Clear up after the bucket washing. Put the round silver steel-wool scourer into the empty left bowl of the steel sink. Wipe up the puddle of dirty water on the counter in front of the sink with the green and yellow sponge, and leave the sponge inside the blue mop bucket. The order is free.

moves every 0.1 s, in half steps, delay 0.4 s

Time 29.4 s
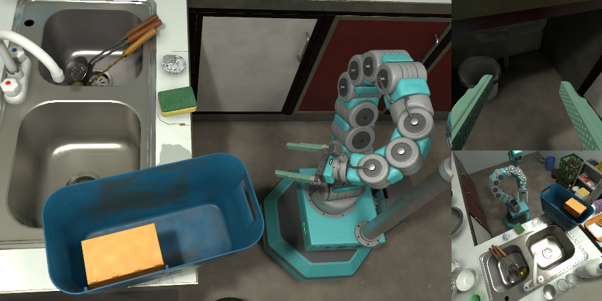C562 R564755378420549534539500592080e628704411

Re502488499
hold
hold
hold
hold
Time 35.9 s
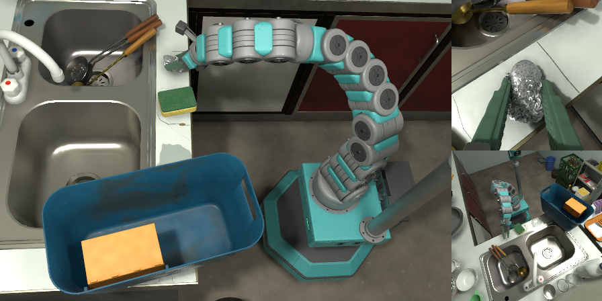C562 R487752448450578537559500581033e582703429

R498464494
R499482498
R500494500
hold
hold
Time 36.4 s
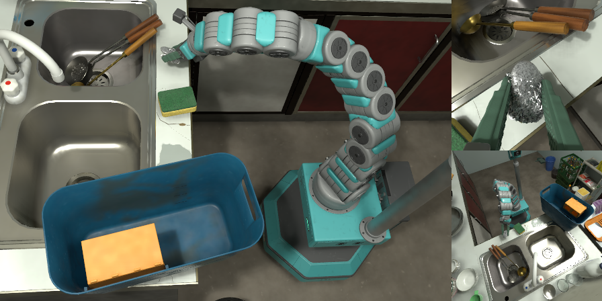C562 R485739445450578537559500581033e580697422

hold
hold
hold
R502498503
hold
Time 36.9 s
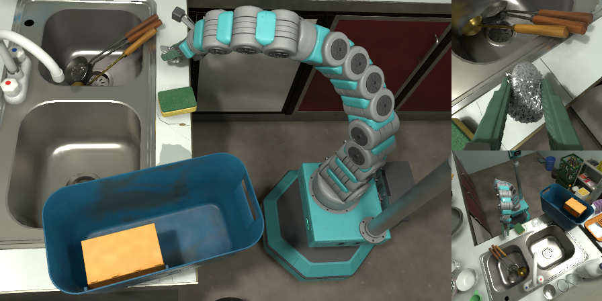C562 R485739445450578537559500581032e579697422

hold
hold
R496500491498498501500
R487502477
R475504457497496500500
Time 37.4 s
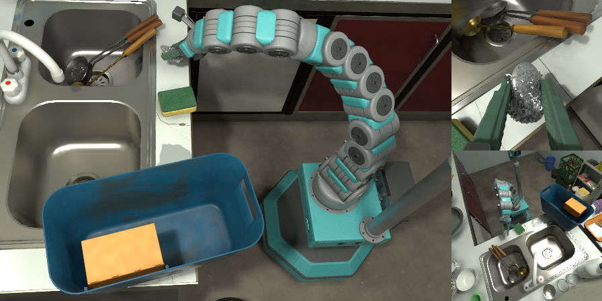C562 R485739445450578537559500581032e579697422

R463504438494494499500
R452506423494492499500
R448508414496490501500
R445508411494490502500
R446506413493490500500
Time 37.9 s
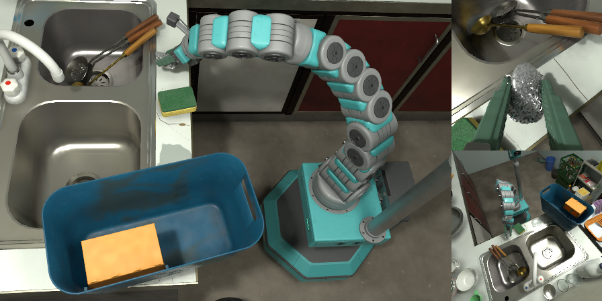C562 R479740437449579533557502582032e575697417

R445508414494492499500
R446510415494492502500e443528418
R444520419494492502500e442534421
R443530425493494500500e441534429
R441548439493496498500e436538445
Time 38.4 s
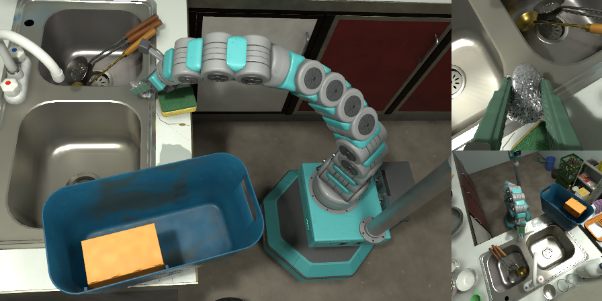C562 R464743413447582524549506587032e560700398

R444562449492496496500
R449574466491500494500
R453580478494502495500e440552483
R459588489492502493500
R465588497492502493500
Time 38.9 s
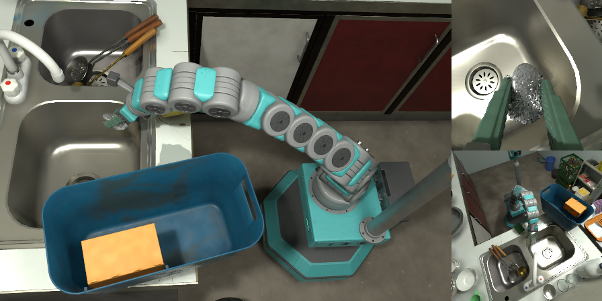C562 R450752395448584517545510589032e547708382

R473586498494504492500
R479582498494504492500e461558495
R487576500494502492500e466552498
R493572500496500491500e471546502
R498566501498500491500e477536503
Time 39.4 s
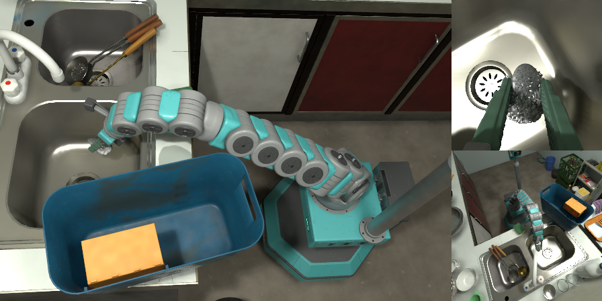C562 R437778390455589512548513587032e529726377

R503562500498500491540e483534500
R504546499497500492540
R503530500496500495540
R502514503499500498540
R502502503500500500534
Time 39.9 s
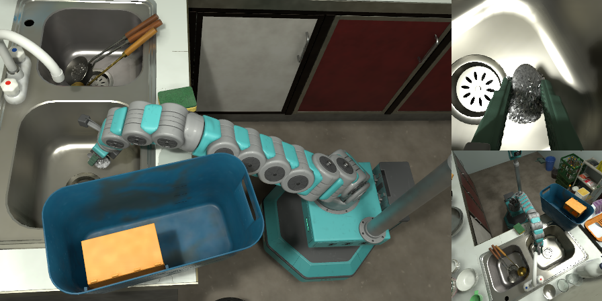C562 R435798389463592509550511586032e522737377

hold
hold
hold
hold
R502480503
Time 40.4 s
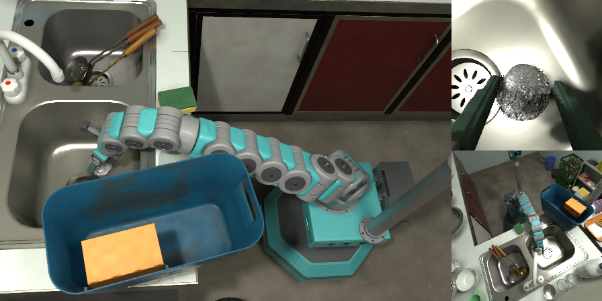C562 R435802389465593508551511586073e521739377

R503458508498502501500
R504428515498504504500
R506404518494508505500e503460520
R513396518488520504500e505450529
R518396517481532504500e505452534
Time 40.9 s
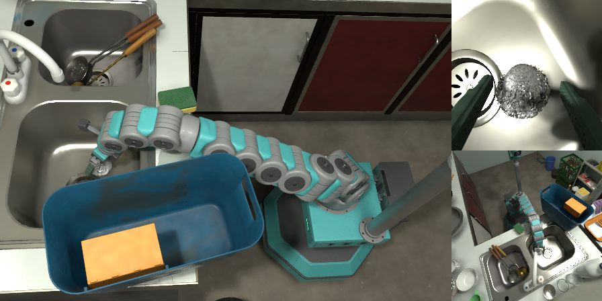C562 R436798390465593508551512585080e521738378

R524400515471546505500e505460539
R528400517464562505500e501470544
R532410516455576504500e502476549
R534422512448584501500e502486556
R534430512446588501500e509482558
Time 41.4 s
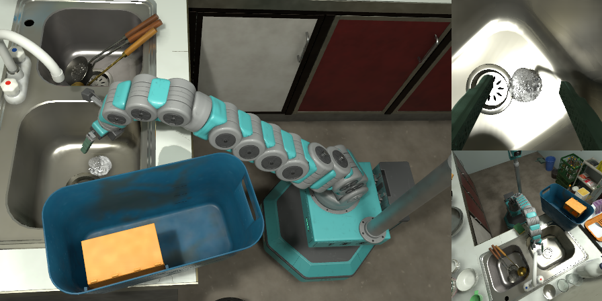C562 R439774394462592505565523572080e523727383

R534442512445588497500e522478559
R536446511445590497500e532464549
R537450512444590495500e542456536
R539454508444588492500e545458523
R537458512446588491500e545462516
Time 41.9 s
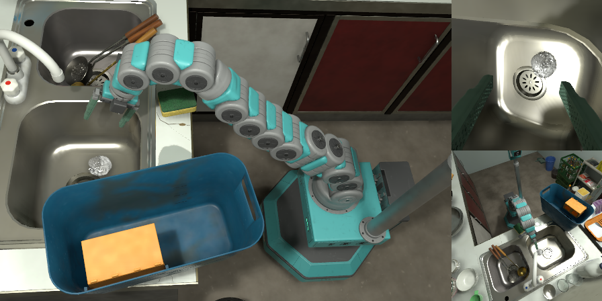C562 R447750397459591494591540485080e528716399

R538464511447588490500
R538468511446588488500
R540470513445588487500
R540476513446586485500
R541478514446586485500
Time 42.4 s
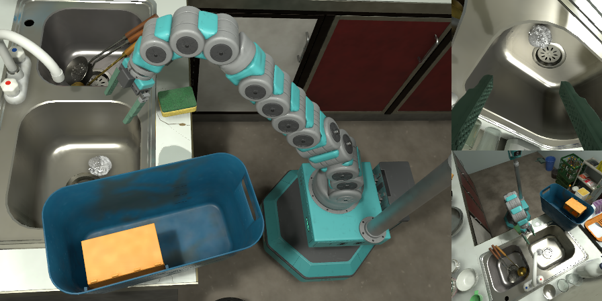C562 R456740400456588485551511415080e540705405

R541482514445586484500
R542484513445586484500
R542490516446586481500
R545490516446586481500
R545498516446586481500
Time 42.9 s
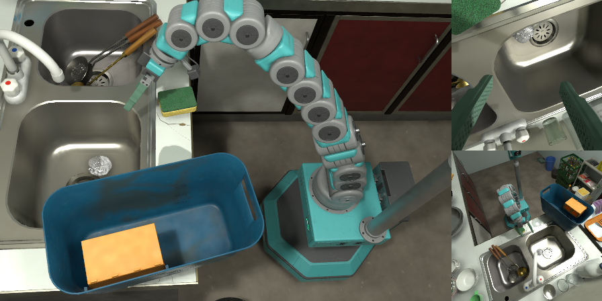C562 R468733403450584478464458417080e559694410

R545498516444586482500
R545502516444586482500
R546506518444584482500
R547508519444584482500
R544512519444584482500
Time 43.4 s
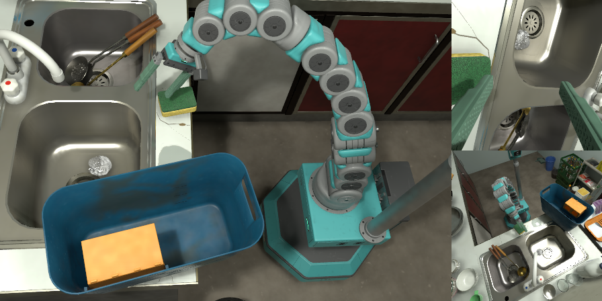C562 R479732407446581478417444497080e576688414

R546512518447580483500
R538512517454568485500
R531512514462556489500
R522508509474538492500
R514504505486522495500
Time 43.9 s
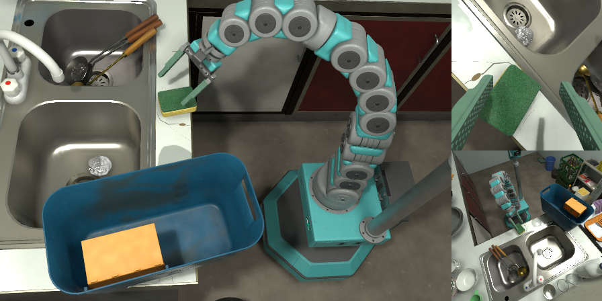C562 R490734412442579480438473574080e589686414

R505502504493510498500
hold
hold
hold
hold
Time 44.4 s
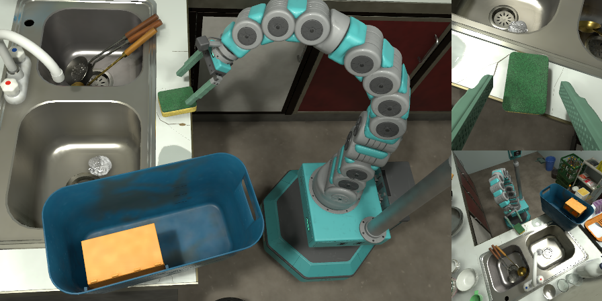C562 R496737414441579482471499596080e597685412

R497506500
R492516499
R486528498500502500500
R482538496
R485542496
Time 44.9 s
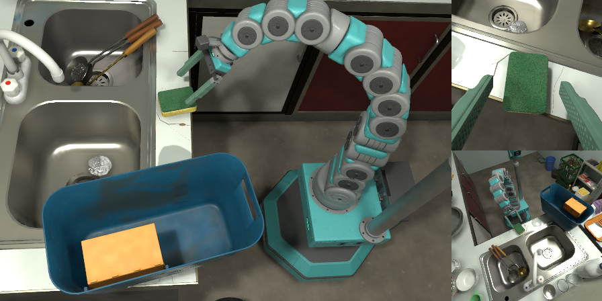C562 R496737414441578482471500596080e597685412

R489538498500500500495
R492530499
R496522498
R500510500
R501502502500500500495
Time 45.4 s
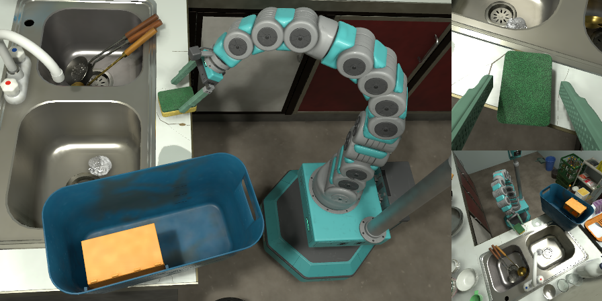C562 R492746414441579483472500596080e594687412

R501498502
R501498502500500500495
hold
R500500500500500500495
hold
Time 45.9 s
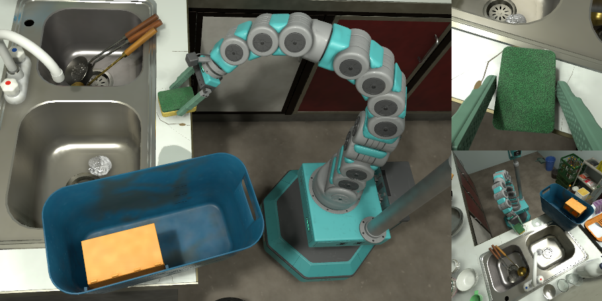C562 R491750413441579482472500596071e592689412

R503500500500500500495
hold
R501498502500500500495
R500488500
R500478500500500500495
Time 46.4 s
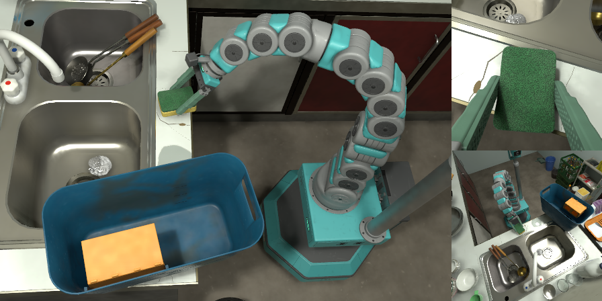C562 R491750413441579483472500596058e592689412

R502474499
R503476500500500500495
R503484500
R501492502500500500495
hold
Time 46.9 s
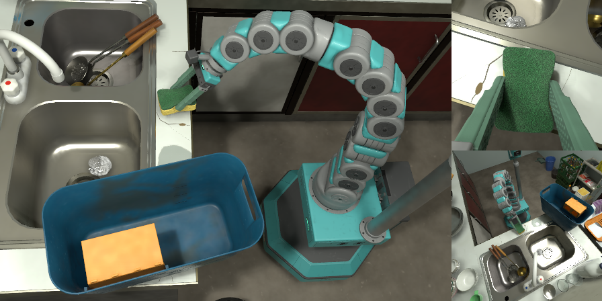C562 R491747413441579483472500596050e592688411

R500498500500500500495
hold
R501498502500500500495
R500498497500502500500
R502500489500508500500
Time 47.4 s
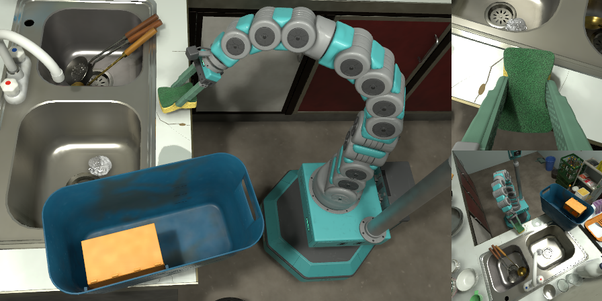C562 R491745413441579483472500596040e592687411

R501500474500514500500
R500502460500522500500
R501504449500530500500
R503504445498534501500
R502502443500536503500e504514379
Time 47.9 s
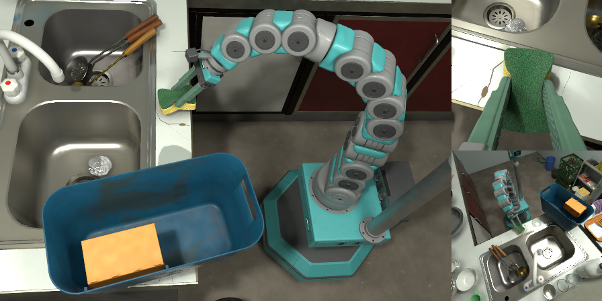C562 R491745411440579486477500597036e593687406

R501504442500536500500e497528367
R502518446500530500500e491536386
R502528456500520500500e494540412
R503526465497506500500e495534441
R502514463497488500500e501518472
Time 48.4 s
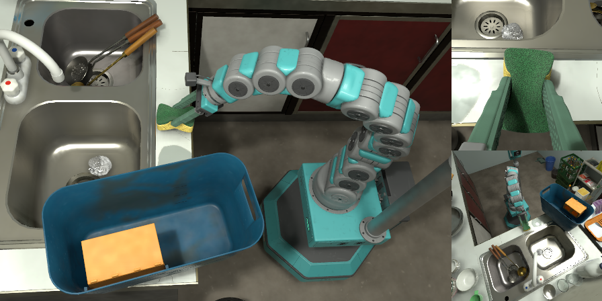C562 R491746397438579504506500600036e594688384

R502506456499476498500e505502496
R503504450499470498500
R503504448499468498500
R503504448499468498500
R503504448499468498500
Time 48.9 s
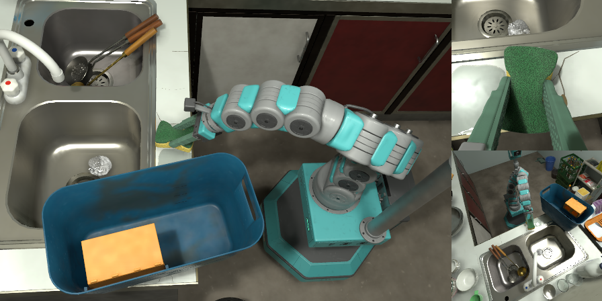C562 R492751384438578507510499600037e593696362

R503504448499466498500
R503504448499466498500
R504502449499468498500
R503504458499472498500
R503504470497480500500
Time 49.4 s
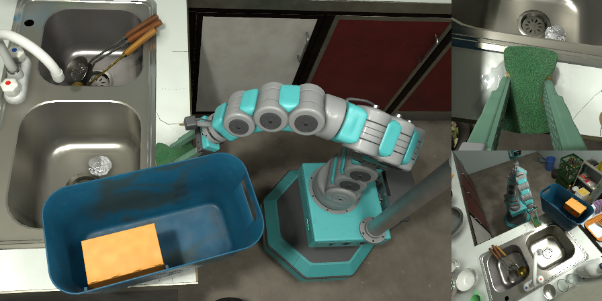C562 R492751371439579491484499599037e595694365

hold
R501504504499498498500
R498504524499504498500
R496504541499512498500
R495504554499518498500
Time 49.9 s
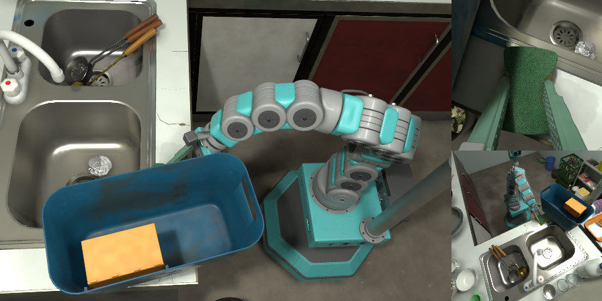C562 R492751360442578477463499593037e594692370

R495506556500518497500
R496506558500518497500
R496504558502518499500
R496504551500516500500
R498504537500512500500
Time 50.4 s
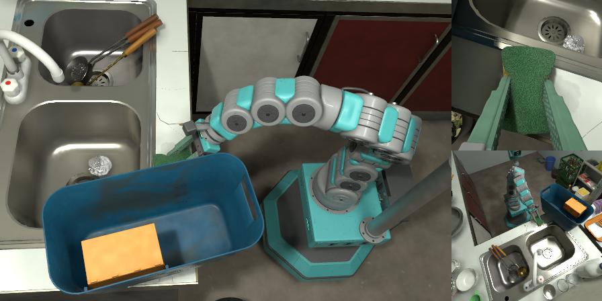C562 R491751368441578482472500596037e593692371

R498504524
R500504513502502499500
hold
hold
R498492507
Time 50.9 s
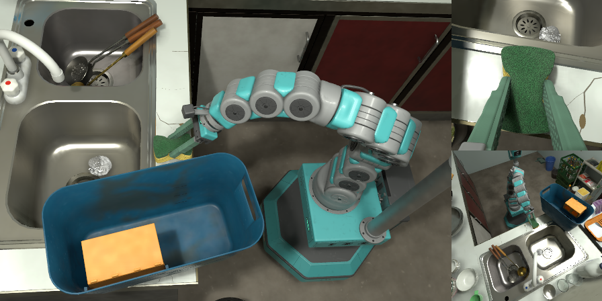C562 R490751379439578490485501599037e593692372

R495478506
R491454504
R489430498498498501500
R491414492498492504500
R497404482498488507500
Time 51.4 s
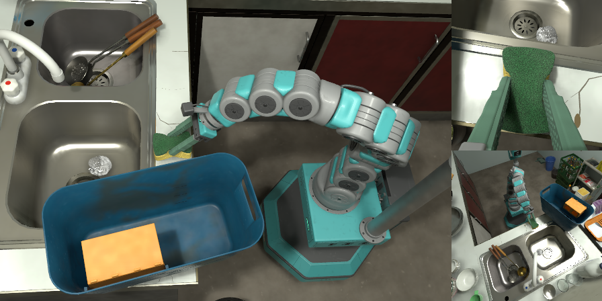C562 R490749380439579491486500599037e592692372

R500400477497486510500
R505400471497482510500
R505400471496480511500
R507404470494482509500
R506404465494482509500
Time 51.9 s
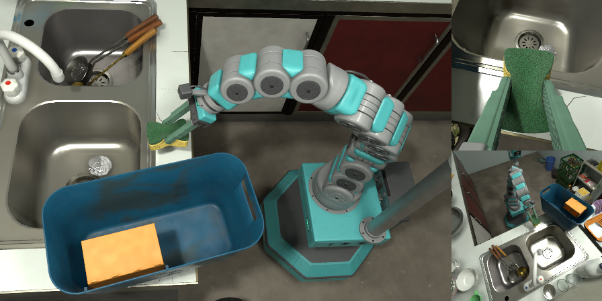C562 R488726376437577486478500598036e591686377

R509408456496480511500
R513418440496480511500
R514434426494480509500
R516454412494482509500
R520472404494482509500
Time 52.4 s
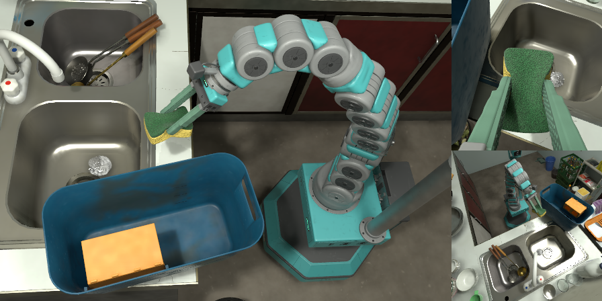C562 R489700366434570473462500592036e588680386

R522488400496484508500
R522496403496486508500
R520500410496488508500
R518502424498490507500
R515500446498492504500
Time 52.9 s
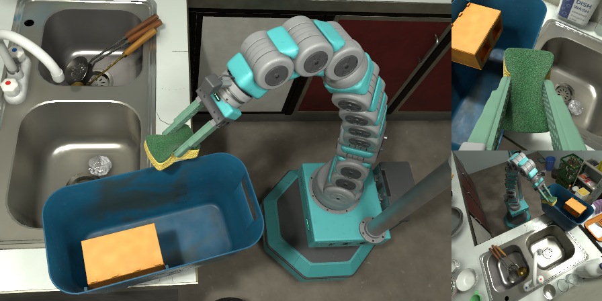C562 R493689345434564461448500586036e587680384

R509498468
R504498489498498501500
hold
hold
hold
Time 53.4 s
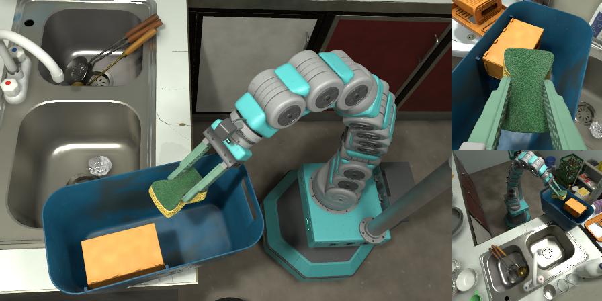C562 R497690324435560453441499581036e591681373

hold
R501498502
R501504502
R500512500503498498500
R502528496508496494500
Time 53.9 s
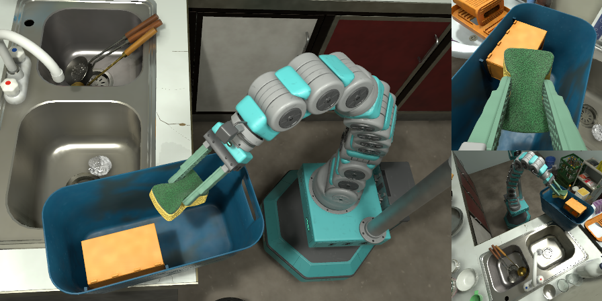C562 R497690323435560453440499580036e591681373

R502548493513496490500
R503562488515494486500
R502572489516492485500
R500578490516494485500
R503576490515496484500
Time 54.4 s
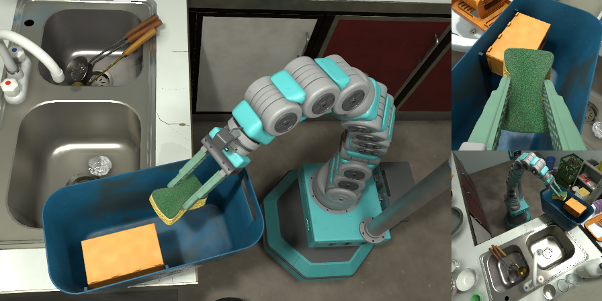C562 R497695322438564454439497579036e590682372

R500578490512498483500
R497578492509498486500
R497576492508500487500
R497574492508502487500
R495570494506504488500
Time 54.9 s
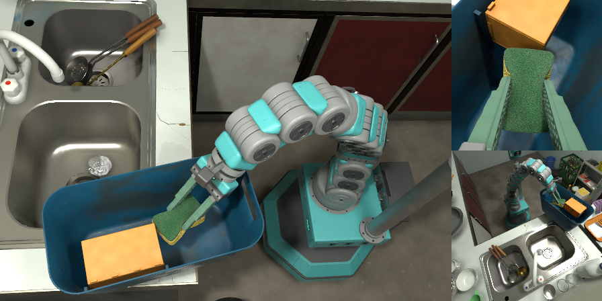C562 R497715319450578462434495575036e584686367

R495562496504506489500
R496554498503506490500
R496550498501506492500e490524480
R499540498501506494534e491522482
R498528501499504496500e496514488
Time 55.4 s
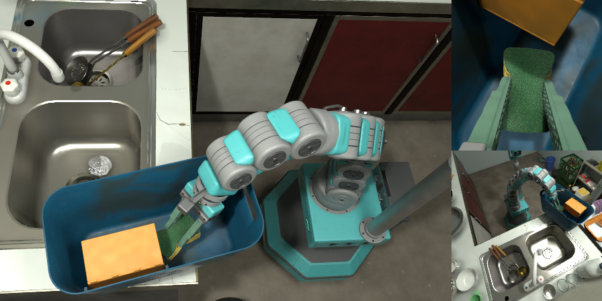C562 R496736316460586468435498576036e579691361

R500516500499502498500e498506494
R500506500
hold
R501496502
hold
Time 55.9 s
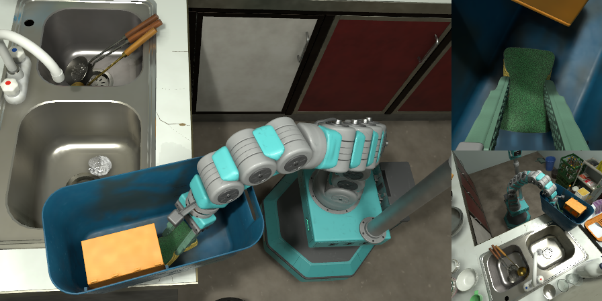C562 R495748316464588470439502579052e577697356

hold
hold
R504486502
R505472504500496503500
R506454505500494507500
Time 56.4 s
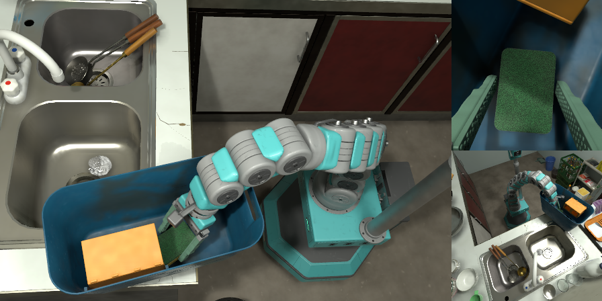C562 R495748315463588470439501579070e577697356

R508436507499492508500
R510426507497492510500
R508424511494494512500
R507420510494496515500
R507420510494498515500
